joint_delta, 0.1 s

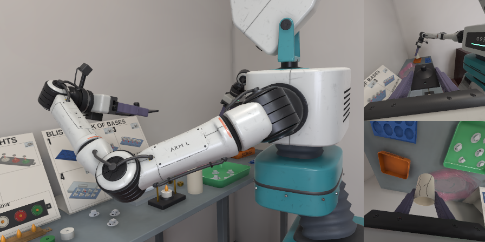R joints 71 85 -58 103 -103 76 26, 505 -503 192, 49 -9 -87, 15 99 -2, 57. L joints 61 35 -26 75 -56 95 -57, 497 123 333, -16 -95 -26, -99 17 0, 72. Torso joints 370. Base. Camera -132 840 439, 54 -83 -15, -84 -54 -4

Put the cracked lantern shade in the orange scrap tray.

R486517503438487472492490 L500500500500500500500490 B500500500
